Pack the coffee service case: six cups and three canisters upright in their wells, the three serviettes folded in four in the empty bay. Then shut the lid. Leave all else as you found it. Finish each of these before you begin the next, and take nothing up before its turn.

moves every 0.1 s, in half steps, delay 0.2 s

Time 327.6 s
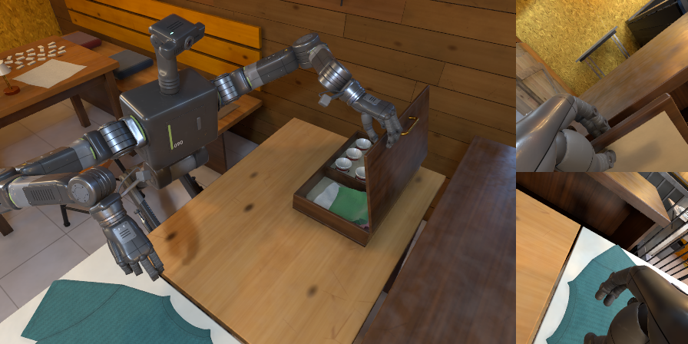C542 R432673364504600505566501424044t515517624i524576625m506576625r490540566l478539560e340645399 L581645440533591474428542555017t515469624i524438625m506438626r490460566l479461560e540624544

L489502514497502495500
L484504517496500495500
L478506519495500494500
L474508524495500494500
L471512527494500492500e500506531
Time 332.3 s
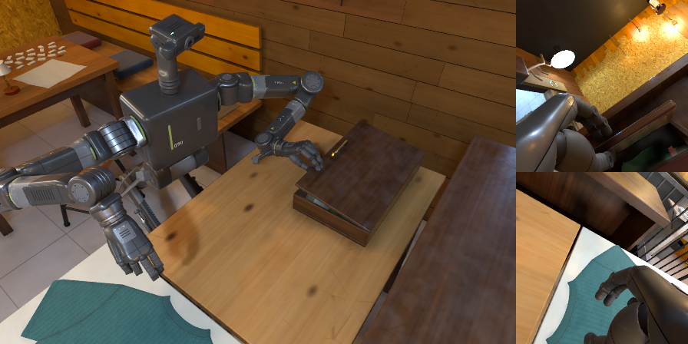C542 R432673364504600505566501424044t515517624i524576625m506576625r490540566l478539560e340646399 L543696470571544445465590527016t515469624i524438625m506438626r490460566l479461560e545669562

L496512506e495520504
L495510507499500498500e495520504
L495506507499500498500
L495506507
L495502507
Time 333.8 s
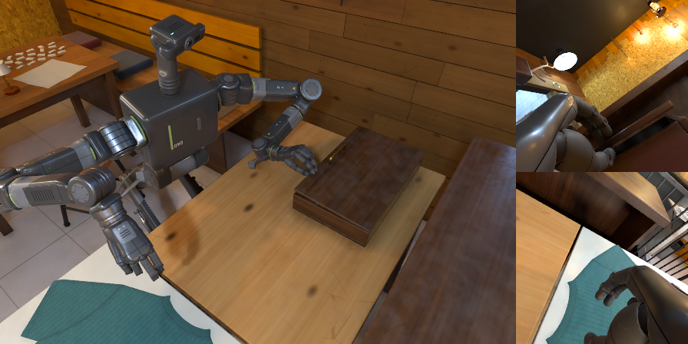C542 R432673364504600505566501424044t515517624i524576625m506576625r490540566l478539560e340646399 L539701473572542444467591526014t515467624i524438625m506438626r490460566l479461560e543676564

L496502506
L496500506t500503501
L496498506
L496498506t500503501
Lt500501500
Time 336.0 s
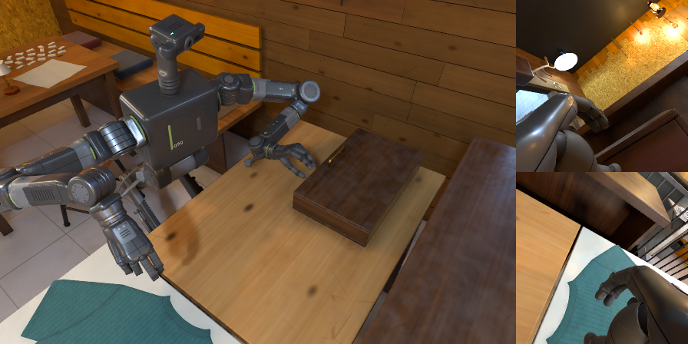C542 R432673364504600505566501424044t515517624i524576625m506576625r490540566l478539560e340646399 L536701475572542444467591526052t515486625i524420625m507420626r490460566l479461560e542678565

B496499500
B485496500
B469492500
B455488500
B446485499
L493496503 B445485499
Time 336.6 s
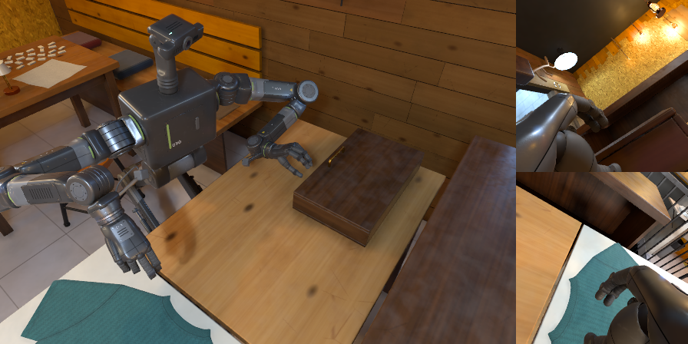C542 R429674367503600505566501425044t515517624i524576625m506576625r490540566l478539560e335646402 L532702478571542444466591526052t515486625i524420625m507420626r490460566l479461560e537678568

B449487499
B460490500
B476493500
hold
hold
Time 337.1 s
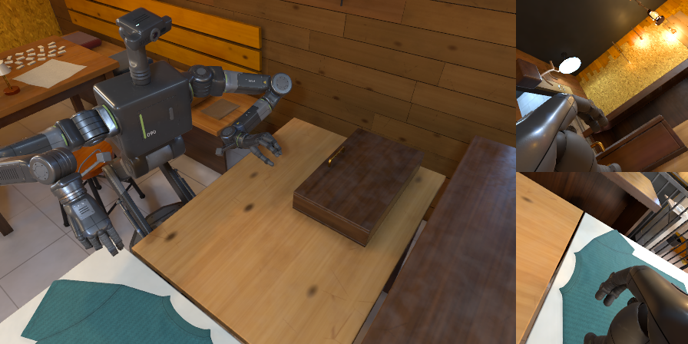C542 R403673382505600504565500424044t515517624i524576625m506576625r490540566l478539560e312646416 L507701493572542444467591526052t515486625i524420625m507420626r490460566l479461560e515678582

hold
hold
hold
hold
hold
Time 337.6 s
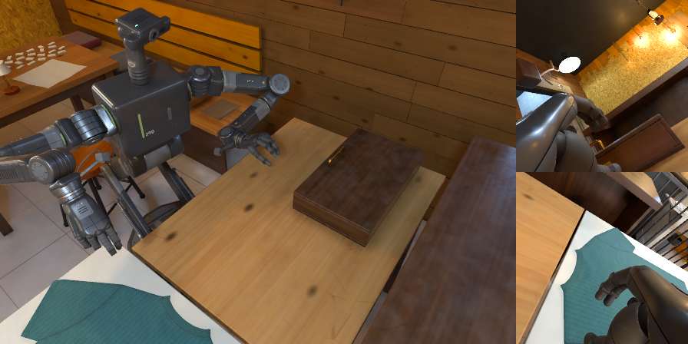C542 R403674382504600505565501424044t515517624i524576625m506576625r490540566l478539560e310646417 L507702493571542444467591526052t515486625i524420625m507420626r490460566l479461560e513678583

hold
hold
hold
hold
hold
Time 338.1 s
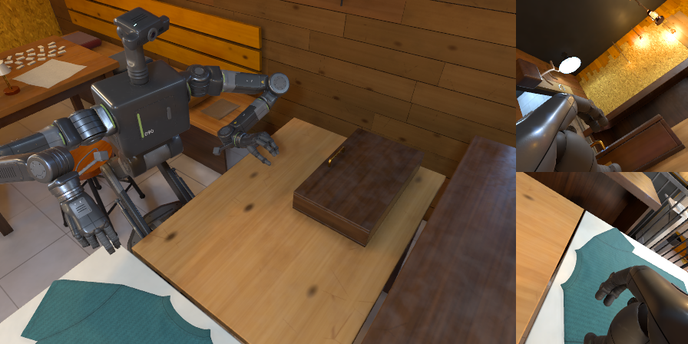C542 R402673382504600504565501424044t515517624i524576625m506576625r490540566l478539560e310646417 L506701493571542444467591526052t515486625i524420625m507420626r490460566l479461560e513678583

hold
hold
hold
hold
hold
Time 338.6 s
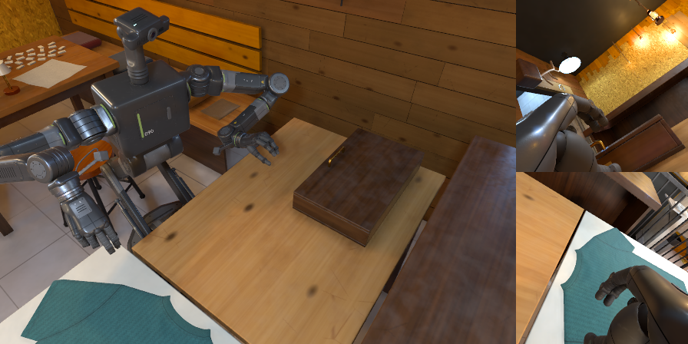C542 R402673382504600504565501424044t515517624i524576625m506576625r490540566l478539560e310646417 L506701493571542444467591526052t515486625i524420625m507420626r490460566l479461560e513678583

hold
hold
hold
hold
hold
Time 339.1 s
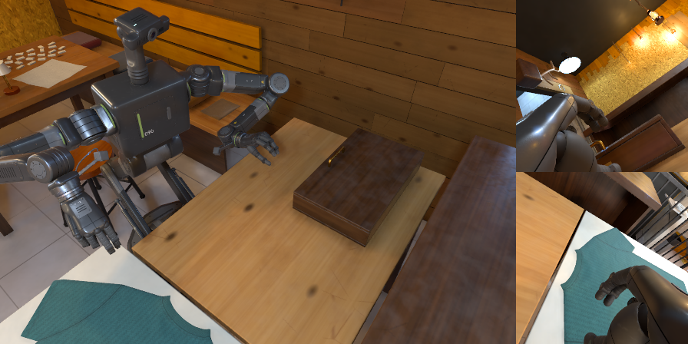C542 R402673382504600504565501424044t515517624i524576625m506576625r490540566l478539560e310646417 L506701493571542444467591526052t515486625i524420625m507420626r490460566l479461560e513678583

done
